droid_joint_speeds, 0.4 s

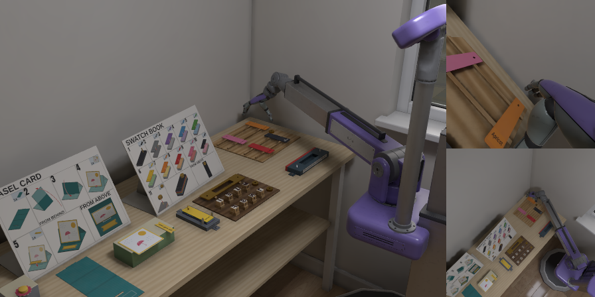R joints 26 95 301 19 -65 -39, 851 -326 61, -2 -5 -100, 99 14 -3, 93, tips 15 -25 115, 21 118 110, 4 119 114, -12 120 111, -29 114 88. Torso joints 500. Base. Camera -493 1775 1135, 53 -72 -45, -81 -59 0

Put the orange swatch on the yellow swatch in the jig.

[0.01, -0.06, 0.006, 0.01, 0.05, -0.03, 0.00, 0.000, 0.000, 0.000, 0.000, 0.000, 0.000, 0.000, 0.000, 0.000, 0.000, 0.000, 0.000, 0.000, 0.000, 0.000, 0.000, 0.000, 0.000, 0.000]
